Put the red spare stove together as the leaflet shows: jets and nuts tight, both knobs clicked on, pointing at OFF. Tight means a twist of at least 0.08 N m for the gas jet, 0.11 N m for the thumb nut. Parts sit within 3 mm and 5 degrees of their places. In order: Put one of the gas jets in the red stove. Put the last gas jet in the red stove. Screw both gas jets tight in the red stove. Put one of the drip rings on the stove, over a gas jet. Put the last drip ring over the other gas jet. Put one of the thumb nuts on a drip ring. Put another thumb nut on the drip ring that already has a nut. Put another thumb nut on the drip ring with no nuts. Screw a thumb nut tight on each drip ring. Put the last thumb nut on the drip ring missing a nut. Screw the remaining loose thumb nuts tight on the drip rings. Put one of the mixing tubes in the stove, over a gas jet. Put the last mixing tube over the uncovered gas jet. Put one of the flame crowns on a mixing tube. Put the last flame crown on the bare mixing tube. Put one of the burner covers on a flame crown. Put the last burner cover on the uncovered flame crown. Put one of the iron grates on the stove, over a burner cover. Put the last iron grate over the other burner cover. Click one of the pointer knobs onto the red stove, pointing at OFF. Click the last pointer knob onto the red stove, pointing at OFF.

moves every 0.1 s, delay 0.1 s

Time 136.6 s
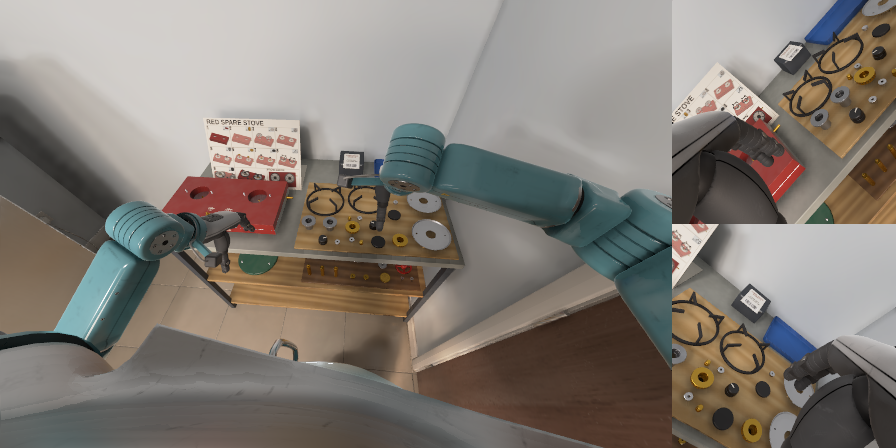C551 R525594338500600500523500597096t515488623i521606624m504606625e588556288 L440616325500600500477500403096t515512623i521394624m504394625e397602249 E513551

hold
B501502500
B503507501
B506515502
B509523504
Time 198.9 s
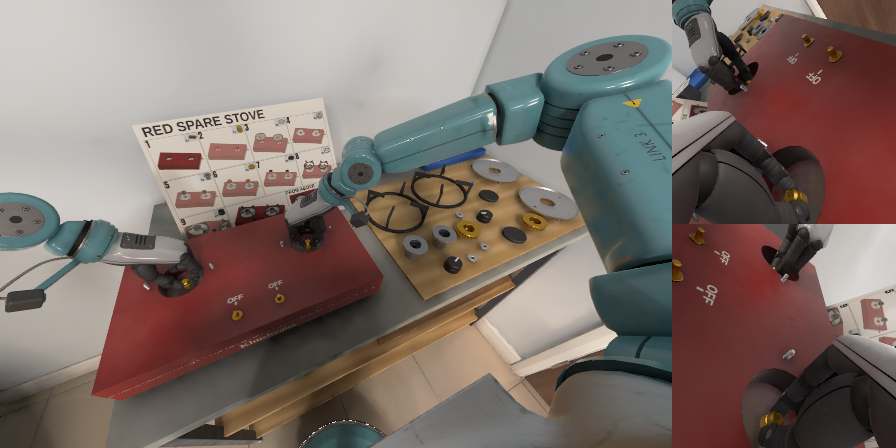C546 R483600333500600501401500511002t516535624i516559625m506545564e572522323 L425600308501600500408501461002t516465624i516441625m506455563e376536237 E477546

R501500499500535500500e505523504 L501499501500534501500
R500500500500539500500 L500499500500537501500
R500500500500545500500 L500500500500543501500
R500500500501551500500 L500500500500548501500
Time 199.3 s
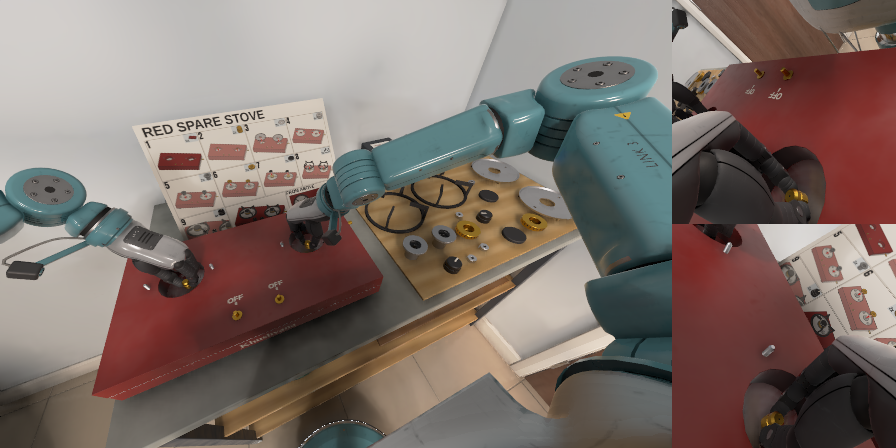C546 R483600333500600499417501556002t515535624i516559625m506545564e573528324 L425600308500600500400500508002t516465624i516441625m506455563e381539247 E477546

R500500500501554500500 L500500500500551500500e532501537
R500499500500554500500 L501500500500552501500
R500500500500554500500e448500500 L501499500500553501500
R500500500500555499500 L501499500500550501500
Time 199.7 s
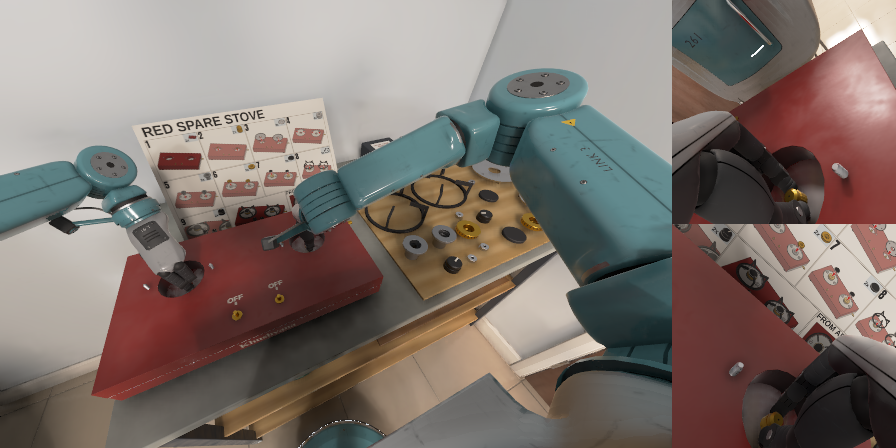C546 R483600332499600499477500597002t515535624i516558625m506545564e558531327 L426600308501600500430500572002t516465624i516442625m506455563e394541262 E477546

R500499500500555499500e451503494 L500499500500534501500
R500500499500552499500e458498492
R500499499500535499500
R500499499500515499500
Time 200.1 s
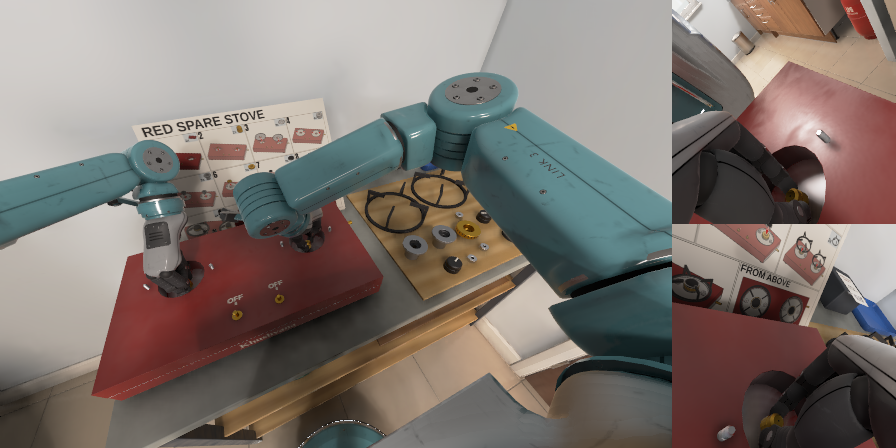C546 R483600332499600500551501586002t514534624i516558625m506545564e538531325 L426600308501600500472500596003t516466624i516442625m506455563e402541268 E477546

L500500501500500501500
Rt504515495i502488496m500500499
hold
R500499500t502508498i501493498 L500499500t499493498i501507498
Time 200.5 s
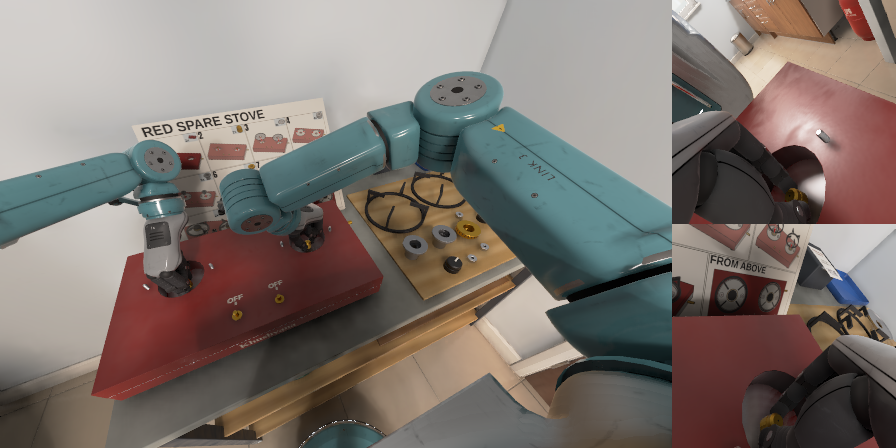C546 R483600332500600500562500578002t514534624i516558625m506545563e536531324 L426600308500600500472500596002t516465624i516442625m506455563e402540268 E477546

Rt500501500i500499500m500500501 L500498500t500499500i500501500
R500497501500490500500t500499500i500500499 L500497500500491500500t500501500i500499500
R500495501500470500500t500498500i500501500e520487503 L500495500500471500500t500502500i500499500e486497490
R501494500500454500500t500498500i500502500e533484504 L500495500500455500500t500502500i500498500e476496481
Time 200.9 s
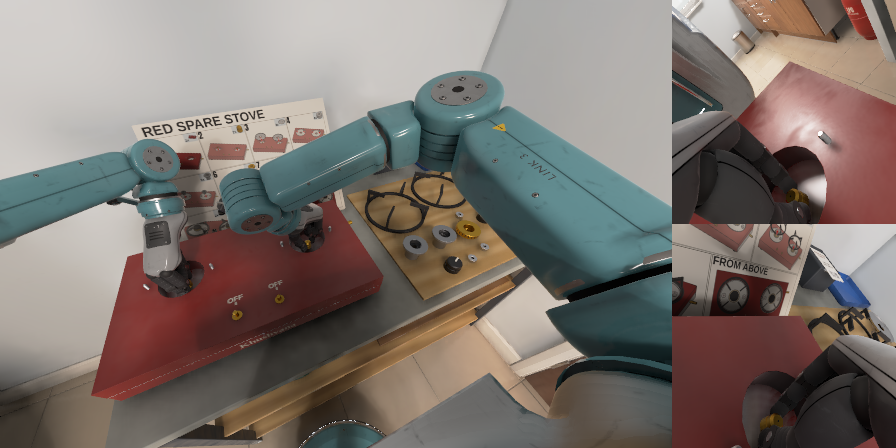C546 R483599332500600500558500582004t514533625i516559626m506545563e536531324 L426599308500600500468500595004t516467624i516440625m506455563e401540267 E477546

R501495499500447500500t500498500i500503500e543486504 L499495500500448500500e469497473
R500496500500446500500t500497500e548491503 L499496500500447500500e467498469
R500498500500446500500t500498500i499503500m500498503e550496500 L500498501500447500500t500501500i500499500m500500503e467498464
R500500500499446500500m500500504 L500499500500447499500t500502500i500498500m500501506
